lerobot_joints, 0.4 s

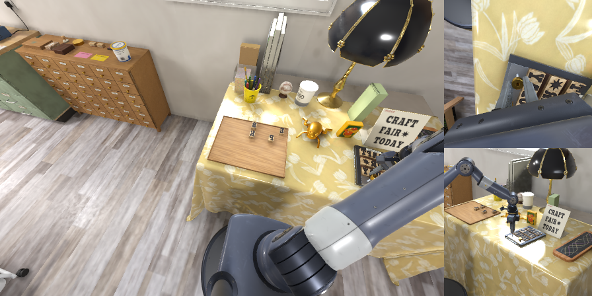R joints 43 62 59 0 59 -161, 484 -400 71, 1 -1 -100, 89 46 1, 24. Torso joints 498. Base. Camera 10 171 751, 54 15 -83, 26 -96 0
{"j1.pos": 43.4, "j2.pos": 61.6, "j3.pos": 59.1, "j4.pos": 0.1, "j5.pos": 58.7, "j6.pos": -160.8, "grip.pos": 22, "t1.pos": 497.8, "forward.pos": 0.0, "left.pos": 0.0, "turn_left.pos": 0.0}

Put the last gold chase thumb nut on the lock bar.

{"j1.pos": 43.4, "j2.pos": 61.7, "j3.pos": 59.3, "j4.pos": 0.1, "j5.pos": 58.4, "j6.pos": -160.7, "grip.pos": 16, "t1.pos": 497.8, "forward.pos": -0.1, "left.pos": -0.2, "turn_left.pos": 0.0}
